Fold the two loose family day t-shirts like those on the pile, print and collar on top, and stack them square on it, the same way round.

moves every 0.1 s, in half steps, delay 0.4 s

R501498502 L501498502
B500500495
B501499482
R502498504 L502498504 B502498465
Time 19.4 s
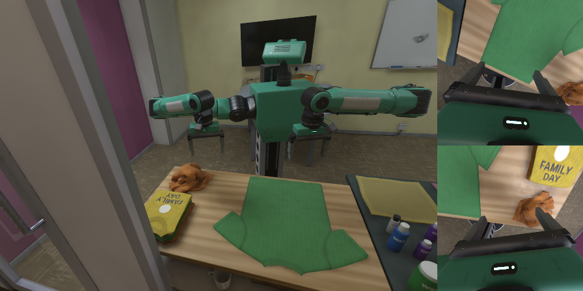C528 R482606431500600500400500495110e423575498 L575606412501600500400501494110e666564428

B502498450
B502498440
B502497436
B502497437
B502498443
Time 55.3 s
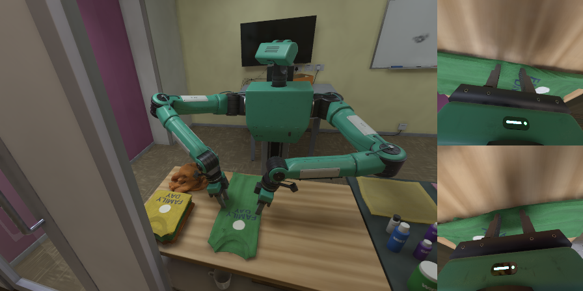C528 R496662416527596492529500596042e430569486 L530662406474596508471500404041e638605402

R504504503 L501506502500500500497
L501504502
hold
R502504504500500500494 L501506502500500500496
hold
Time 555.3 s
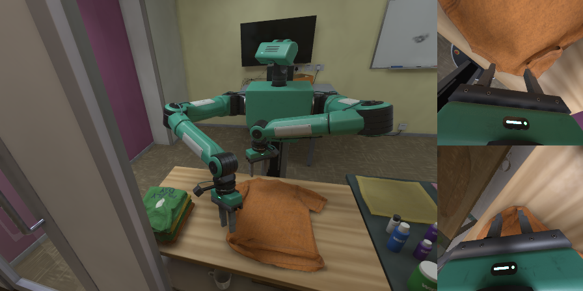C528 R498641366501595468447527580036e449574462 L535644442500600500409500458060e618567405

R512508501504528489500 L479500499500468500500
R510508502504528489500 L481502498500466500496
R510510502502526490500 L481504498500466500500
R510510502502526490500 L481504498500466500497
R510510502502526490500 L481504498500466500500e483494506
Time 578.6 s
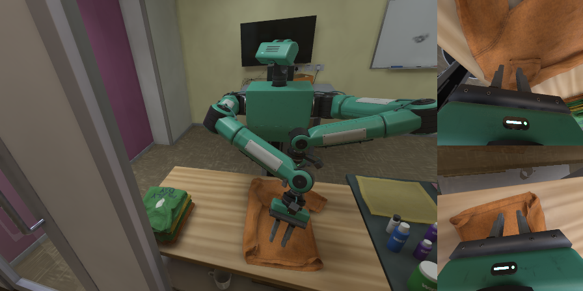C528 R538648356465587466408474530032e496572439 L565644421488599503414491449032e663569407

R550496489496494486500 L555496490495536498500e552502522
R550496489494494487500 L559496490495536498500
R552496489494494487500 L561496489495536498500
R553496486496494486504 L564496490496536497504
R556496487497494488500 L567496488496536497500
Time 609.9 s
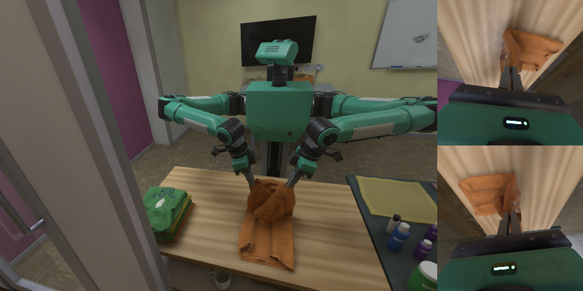C528 R524619401531595492523500597005e442566471 L555619395468595507478500402005e664567408

R508498531 L507498530e506494504
L503498512
hold
hold
hold
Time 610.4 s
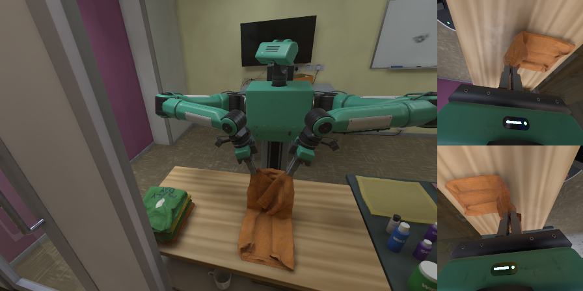C528 R526618412531595492523501597005e438565476 L558618406468595507478500402005e668565410

hold
L499498503
L499498503
L499498503
hold
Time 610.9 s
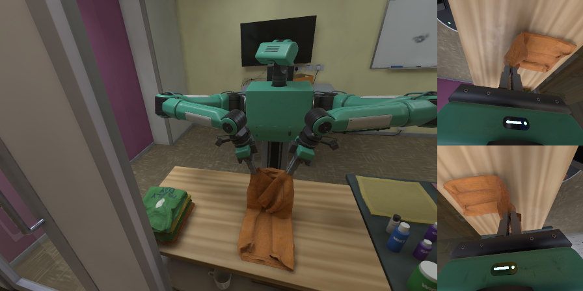C528 R526618411532595493522500597005e438565476 L558618406469595507478500403005e668565410

hold
R506498517500502500500 L504498514500502500500
R510498531 L509500524500504500500
R511496537500504500500e494490512 L512500530500504500500
R512498539 L512500530500504500500
R512500539500504500500 L513500532
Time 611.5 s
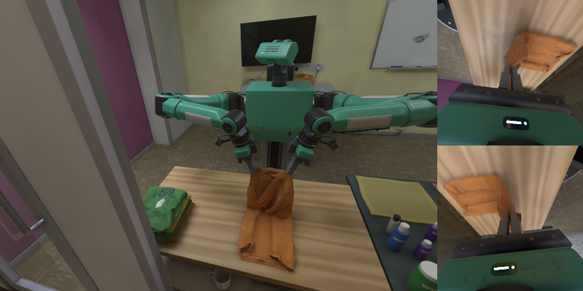C528 R527618412532595493523500597005e438565476 L558618407469595508477500403005e668565410

R512500539 L512502534500504500500
R514504544500502500500 L513506542
R514510549 L516510548
R514512544 L514512544e513496505
R512508534 L512510534
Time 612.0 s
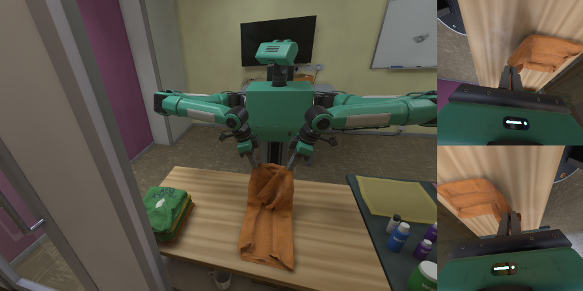C528 R530619422531595491526500597005e436563480 L561619415469595509474500404005e672565411

R503500512 L504500514
R498492490 L498492490
R493484472 L493484472
R491478462e509490491 L491478462
R489478459 L487478459
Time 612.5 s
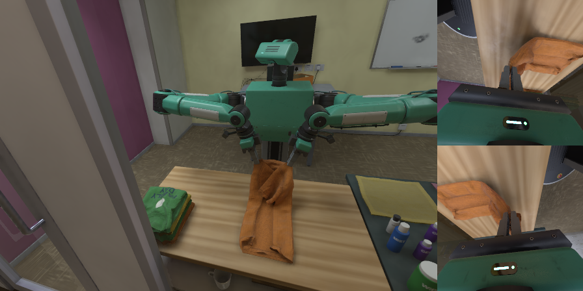C528 R533621431531595491527500596005e435563481 L564621424469595509473500404005e674565412

R488482461 L488482461
R489488463 L489486463
R490490465 L490488465
R491490467 L491490467
R491492467 L492492469
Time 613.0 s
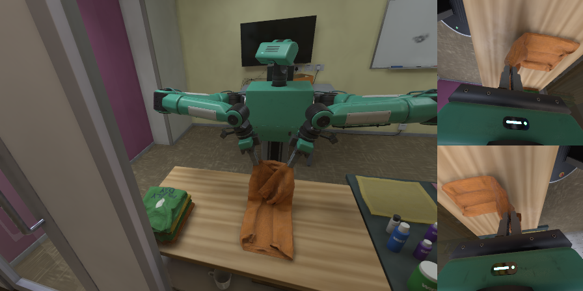C528 R530616421531595492527500596005e437562479 L561617414469595509473500404005e672564411

R491494467 L489494468
R489496468 L489496468
R489498468 L491498467e487500495
R492502469 L491502467e487500495
R492504469 L492504469
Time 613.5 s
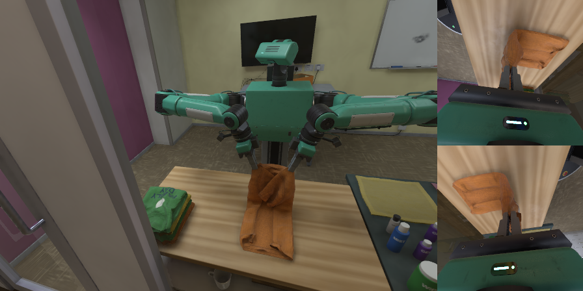C528 R527614411531595492526500596005e439563476 L558615404469595509473500404005e668565410

R491506467 L492506469
R491508467 L489508468
R490510469e512506483 L489510468
R489512468e514506482 L491512467
R491512467 L491514467
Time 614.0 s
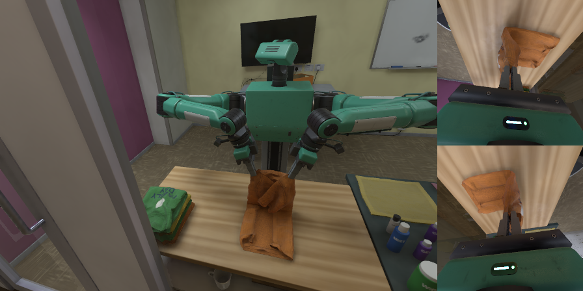C528 R524615402531595492526500596005e441565472 L556616394469595509473501404005e664566408

R490516465 L490516465
R489520463 L489518463
R489526463 L489524463
R489528463 L489530463
R490530465 L490532465
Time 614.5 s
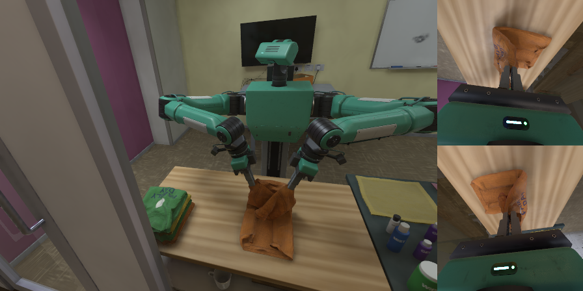C528 R521619392531595492526500596005e445567468 L553620385469595509473501404005e660569406

R489534468 L491534467
R491534471 L491532471
R493534475 L493532475
R494532478 L493534477
R495534480 L492534479
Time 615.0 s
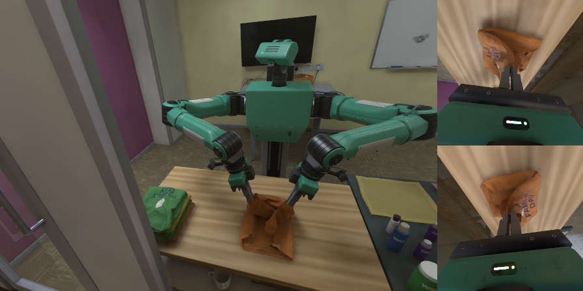C528 R518628382531595492526500596005e448572463 L550628374469595509473501404005e654574404

R495536480 L494536483
R495536485 L495534485e486514498
R497522493 L498522492e488512497
Le496504500
hold
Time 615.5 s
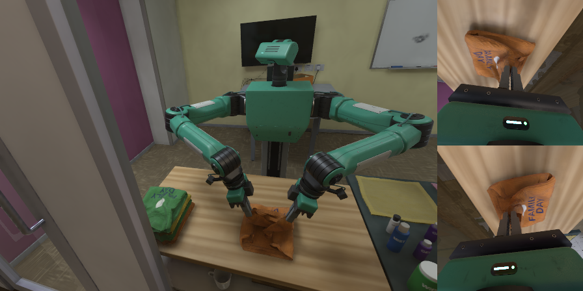C528 R516638375531595492526499596005e451579459 L548638367469595509473500404005e649580403

hold
hold
hold
L500500500
hold
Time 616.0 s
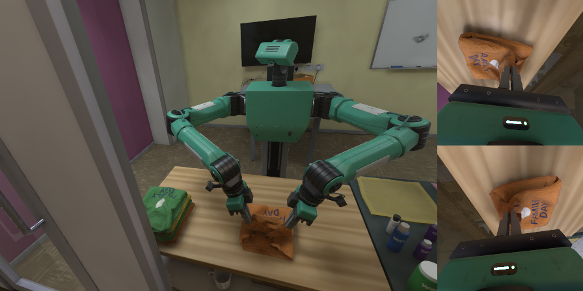C528 R516641374531595492526500596005e452580459 L547641366469595509473500404005e649580402

hold
R501498502
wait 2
R498506496502500499500 L498506496503500501500
R498516490504502498500 L498514490504500500500
R498522487505502497500 L497520488505500497500
R497522488 L497522488504500498500
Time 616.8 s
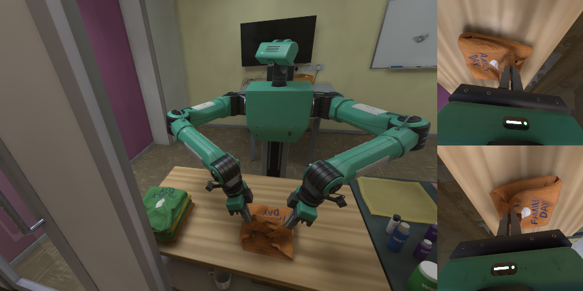C528 R516641374531595492527500596005e452580458 L547641366469595509473500404005e648580402

R496522491504502498500 L498522492504502500500
R498522492505502497500e521512483 L498522492506502499500
R498522492508500498500e524514484 L498524492507500497500
R497524493508500498500 L497526495507500497500
R500528496508500498500 L497526495508500498500
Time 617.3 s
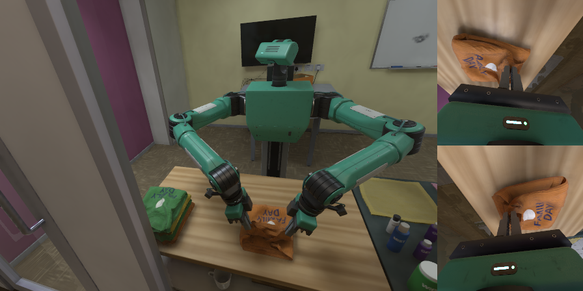C528 R515648370533594496528494596005e455584456 L546648362470594514472506404005e644585402

R500526496508500498500 L499526494508500498500
R499516498 L499516498
hold
L502498504
hold
